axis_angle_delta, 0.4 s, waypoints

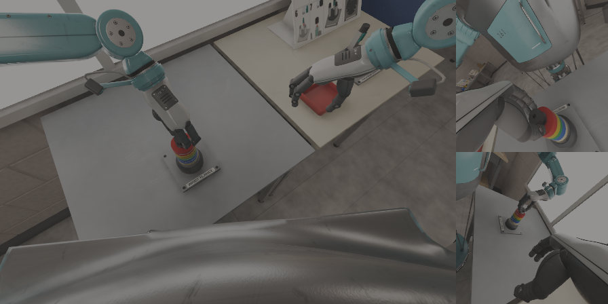R 405 -229 1005, 0 0 -100, 36 93 0, 63, tips 15 8 124, 22 85 125, 4 85 125. L 375 86 953, 0 1 -100, 72 69 0, 33, tips 15 -23 125, 21 -71 126, 4 -70 125. Base. Camera 125 -6 1358, 44 -4 -90, -9 -100 0

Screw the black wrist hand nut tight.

right position: 0.0 0.0 0.0; rotation: -0.95 0.31 -0.05 0.1; gripper: 6.3; thumb: 0.0 0.0 0.0; index: 0.0 0.0 0.0; middle: 0.0 0.0 0.0
left position: -0.1 0.1 0.0; rotation: -0.01 0.00 1.00 37.3; gripper: 1.2; thumb: 0.0 -0.6 0.0; index: 0.0 0.1 0.0; middle: 0.1 0.6 0.0
base: 0.0 0.0 0.0
